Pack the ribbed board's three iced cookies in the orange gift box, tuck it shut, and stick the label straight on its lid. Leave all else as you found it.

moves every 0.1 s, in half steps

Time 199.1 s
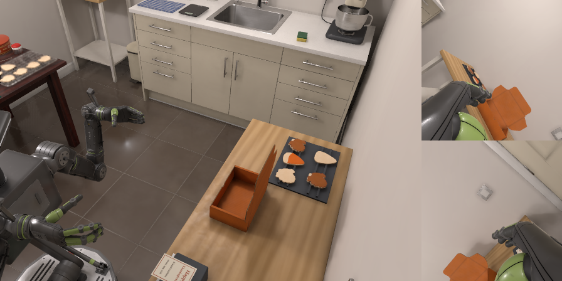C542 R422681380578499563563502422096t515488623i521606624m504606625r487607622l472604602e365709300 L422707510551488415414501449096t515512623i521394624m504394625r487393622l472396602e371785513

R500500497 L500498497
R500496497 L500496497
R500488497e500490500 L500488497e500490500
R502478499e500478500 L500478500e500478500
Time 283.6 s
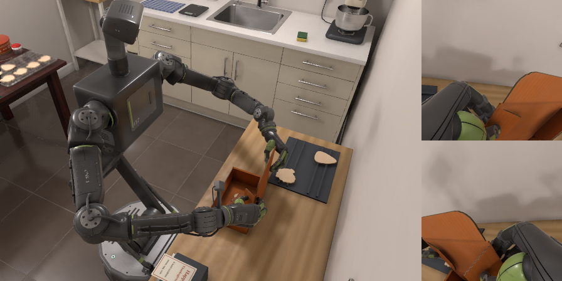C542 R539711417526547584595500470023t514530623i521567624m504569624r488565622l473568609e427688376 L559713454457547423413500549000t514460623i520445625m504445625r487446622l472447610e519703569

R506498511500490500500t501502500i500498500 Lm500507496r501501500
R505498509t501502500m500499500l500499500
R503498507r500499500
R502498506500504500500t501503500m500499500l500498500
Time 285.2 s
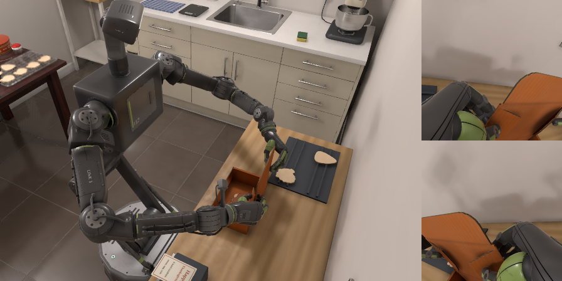C542 R541711419526547584596500471011t515535623i521561625m504562624r488559622l473561609e429689377 L559713454457547423413500549000t514460623i520445625m504445624r487445622l472447610e519703569

R495498504499500498500t501505499 L496500501499502498500
R491500508495500491500t501506499m500499500 L493500503497508493500t500487495
R484502513492500483500 L487502506493514485500t501485494i500508497m500506497
R478502518487500477500 L481504508491518479500t501483493i500510496r501504498
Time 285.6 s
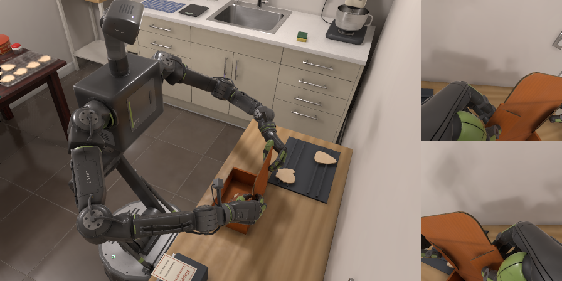C542 R540711419529548583595492471008t515537623i521561624m504561624r488558622l473560609e427690377 L557713455456547424416507553001t515461623i521445625m505445625r487445622l472447610e518705569

R474504518486500473500t500505498i499495499m500499500 L478506510490516475500t501482492m500506497
R474508518485498471500t500507497i499494498 L474508513489510470500i499510496
R472510520486498473500t500508497i500493498m500498499 L470512514489506470500r500501500
R469514519489498480500t500509497i500492498m500498499 L467516516490504475500t499482492
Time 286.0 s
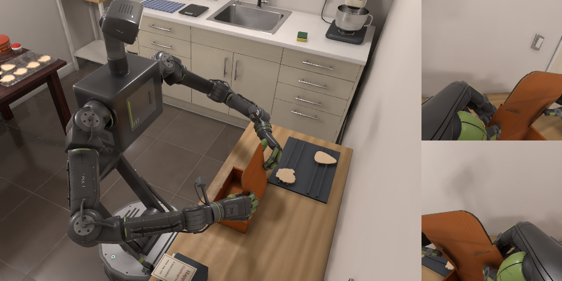C542 R535712422538550578592472473005t515540622i520559624m504560624r488558622l473560609e419697377 L553714457459549424423525558000t516460623i522445625m505446624r487448621l472447610e513710572

R467520519492496486500t501510496i500491497m500498499 L464522516492504481500
R469526519t501511496m500498499 L464530516495502491500
R471530518t501513495i499491497m500496499r500496498l499498500 L465536518
R478530515i499493498m500497499 L471538515e482508519
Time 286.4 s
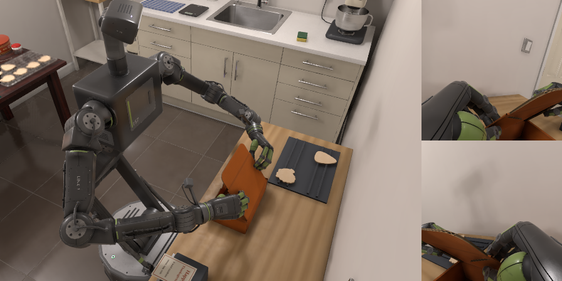C542 R527717426541550576590463476004t514538623i521556623m504559624r488561622l473560609e413702379 L546718461464549421427539557002t514462623i521447624m505444625r487443623l472447610e507715577

R486526511t503516494i500495499l500499500 L478534510i499506498r501506498
R493518508i500499500m500498500r500495498l500498499 L487528506t502479492i499503499
Rt505520493i500501501r500495498 Li500501499r501507497
Lt504478491
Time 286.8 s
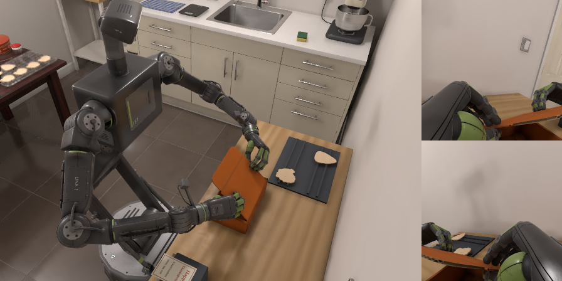C542 R525719427542550576589461477006t512535624i521553623m504559624r488562622l473561609e411703379 L543721462465549420428540556003t512464624i521449624m505443625r487439623l472447610e505716579

R503510503t506520492i500501500r500495498l499498500 Lr501510496
Ri500496498m500498499r500496499l499499500 L503500500500500500500t504478491r501509496
Rl499498500
Rt506518493 L501502502
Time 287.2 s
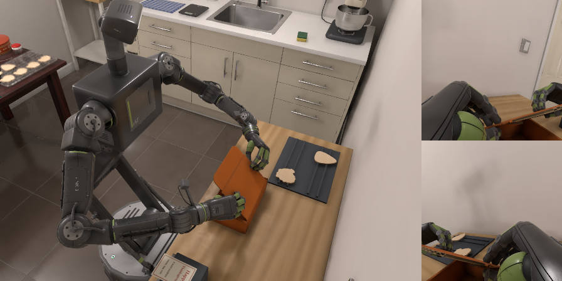C542 R526719427542550576589461477005t513537623i521554623m504560624r488563622l473562610e411703380 L544720462466549420428542556002t513463624i521448624m505443625r487440622l472447610e505716579

Lt504478491r501506498
hold
Rm500496499 L501498502500500500500
hold
hold
